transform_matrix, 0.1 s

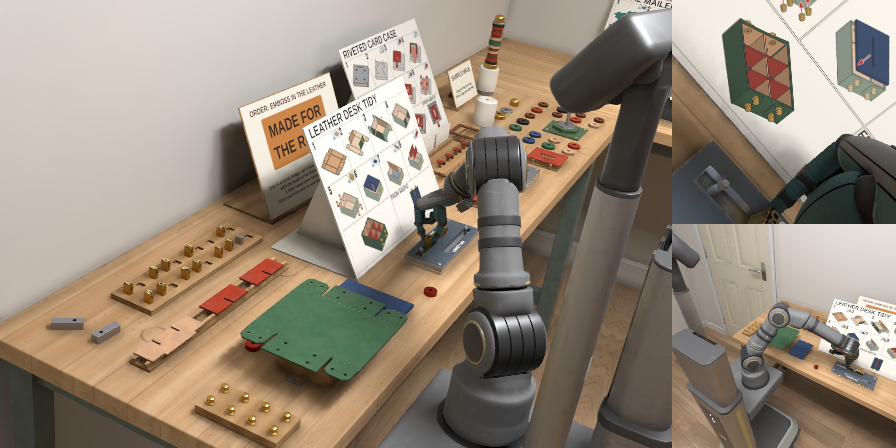R 339 -390 37, -9 -7 -99, 100 -4 -8, 4, tips 13 27 105, 13 48 106, 6 38 53. Base. Camera -196 1185 887, 38 -80 -46, -87 -48 12
matrix: 0.035 0.996 -0.086 0.339 0.996 -0.041 -0.073 -0.390 -0.076 -0.083 -0.994 0.037; gripper: 0.004; thumb: 0.013 0.027 0.105; index: 0.013 0.048 0.106; middle: 0.006 0.038 0.053
base: 0.000 0.000 0.000

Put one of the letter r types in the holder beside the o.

matrix: 0.042 0.999 0.005 0.336 0.997 -0.041 -0.070 -0.393 -0.070 0.008 -0.998 0.034; gripper: 0.000; thumb: 0.015 0.038 0.101; index: 0.015 0.038 0.102
